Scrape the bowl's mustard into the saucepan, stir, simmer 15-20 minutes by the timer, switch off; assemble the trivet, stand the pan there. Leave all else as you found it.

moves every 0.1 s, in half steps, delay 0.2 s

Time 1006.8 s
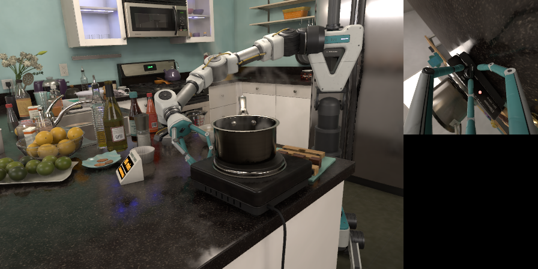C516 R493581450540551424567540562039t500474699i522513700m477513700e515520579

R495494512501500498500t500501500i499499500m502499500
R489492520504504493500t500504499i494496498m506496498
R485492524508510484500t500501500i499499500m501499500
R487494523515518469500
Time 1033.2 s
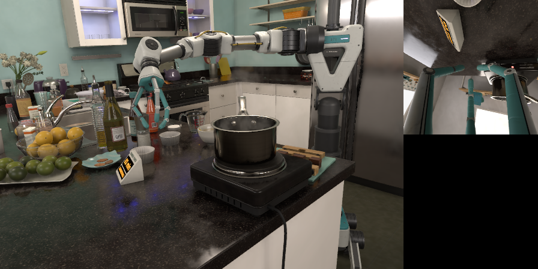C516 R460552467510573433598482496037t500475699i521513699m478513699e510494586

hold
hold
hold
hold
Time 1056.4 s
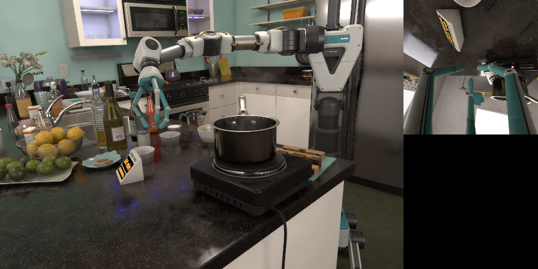C516 R460552467510573433598482496037t500475699i521513699m478513699e510494586

hold
hold
hold
hold
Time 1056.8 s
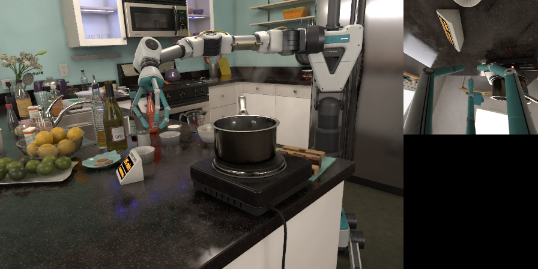C516 R460552467510573433598482496037t500475699i521513699m478513699e510494586

hold
hold
hold
hold
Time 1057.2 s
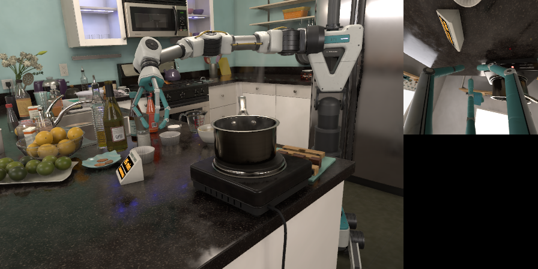C516 R460552467510573433598482496037t500475699i521513699m478513699e510494586

hold
hold
hold
hold
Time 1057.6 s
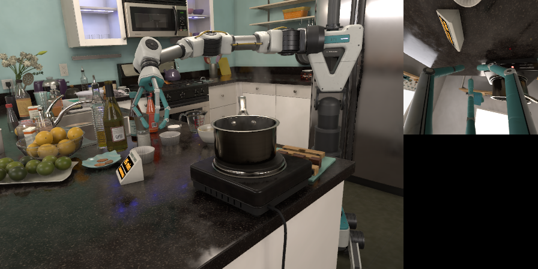C516 R460552467510573433598482496037t500475699i521513699m478513699e510494586

hold
hold
hold
hold
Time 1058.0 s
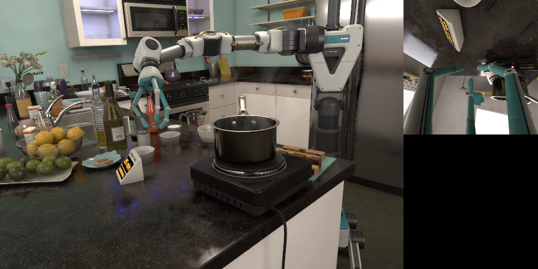C516 R460552467510573433598482496037t500475699i521513699m478513699e510494586

hold
hold
hold
hold
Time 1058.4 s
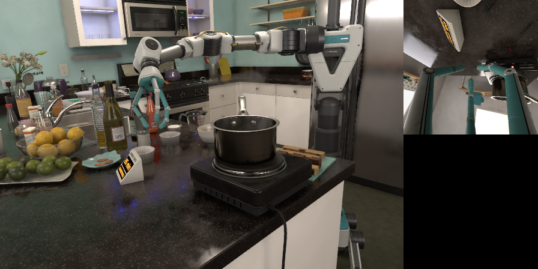C516 R460552467510573433598482496037t500475699i521513699m478513699e510494586

hold
hold
hold
hold
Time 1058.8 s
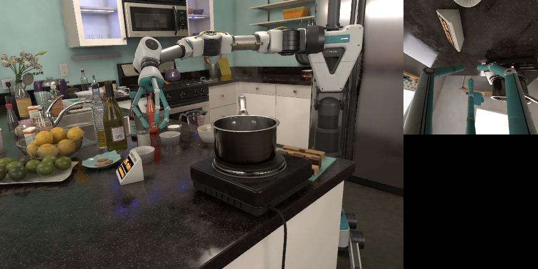C516 R460552467510573433598482496037t500475699i521513699m478513699e510494586

hold
hold
hold
hold
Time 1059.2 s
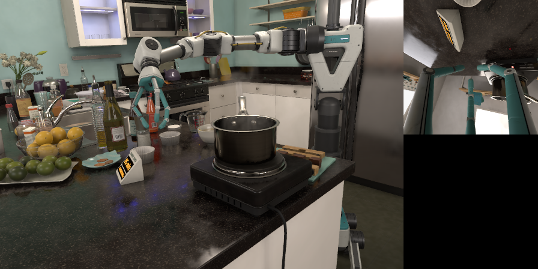C516 R460552467510573433598482496037t500475699i521513699m478513699e510494586

hold
hold
hold
hold
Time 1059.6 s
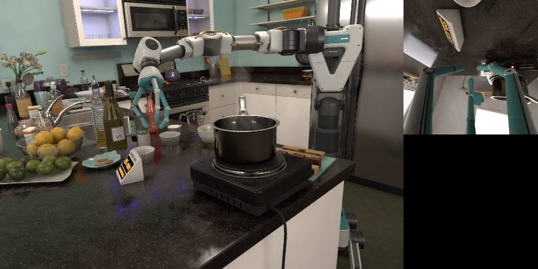C516 R460552467510573433598482496037t500475699i521513699m478513699e510494586

hold
hold
hold
hold
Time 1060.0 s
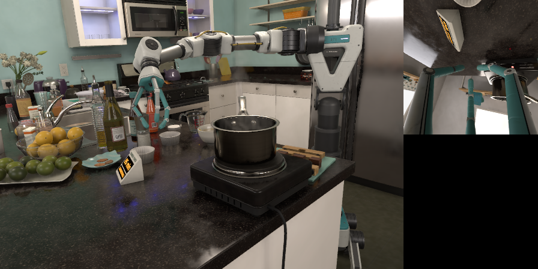C516 R460552467510573433598482496037t500475699i521513699m478513699e510494586

hold
hold
hold
hold
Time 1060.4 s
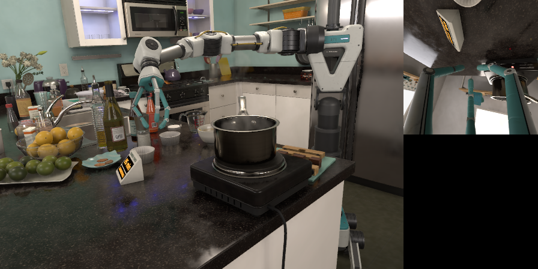C516 R460552467510573433598482496037t500475699i521513699m478513699e510494586

hold
hold
hold
hold
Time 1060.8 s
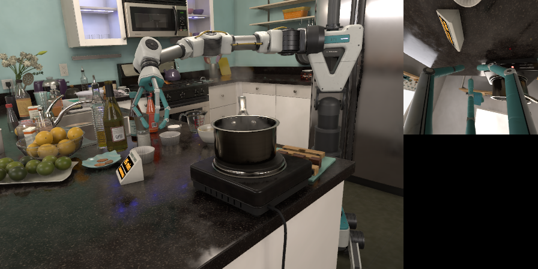C516 R460552467510573433598482496037t500475699i521513699m478513699e510494586

hold
hold
hold
hold
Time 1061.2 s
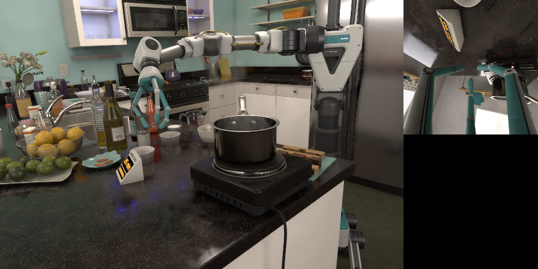C516 R460552467510573433598482496037t500475699i521513699m478513699e510494586

hold
hold
hold
hold
